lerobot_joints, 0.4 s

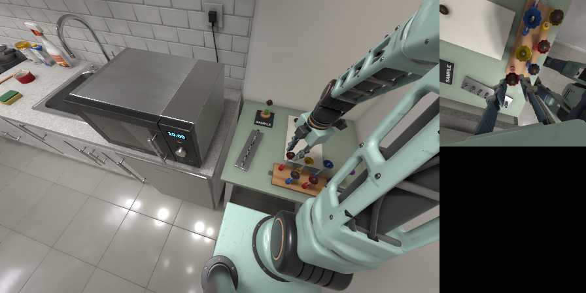R joints -2 12 -10 131 3 37 46, 374 -42 182, 0 0 -100, -83 -56 0, 35. Torso joints 451. Camera -14 155 723, 51 15 -85, 29 -96 0
{"j1.pos": -2.5, "j2.pos": 12.2, "j3.pos": -10.0, "j4.pos": 131.1, "j5.pos": 3.2, "j6.pos": 36.9, "j7.pos": 46.2, "grip.pos": 25, "t1.pos": 451.1}

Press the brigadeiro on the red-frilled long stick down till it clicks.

{"j1.pos": -2.8, "j2.pos": 10.7, "j3.pos": -10.1, "j4.pos": 130.4, "j5.pos": 2.7, "j6.pos": 38.9, "j7.pos": 46.8, "grip.pos": 25, "t1.pos": 451.1}
